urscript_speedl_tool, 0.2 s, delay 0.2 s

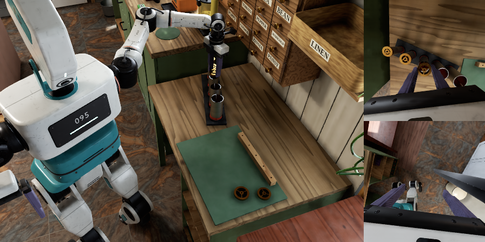R -426 732 354, 0 100 0, -84 0 -54, 128. L 137 959 1246, 0 100 0, 56 0 -83, 45. Base. Camera 1128, -1 72 69, 100 2 0

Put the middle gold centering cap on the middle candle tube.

speedl(in_tool([0.000, 0.000, 0.000, 0.00, 0.00, 0.00]), a=5) # right
rq_move(0) # right
speedl(in_tool([0.006, 0.000, 0.028, 0.01, -0.01, -0.13]), a=5) # left
rq_move(177) # left
set_base([0.000, 0.000, 0.00])
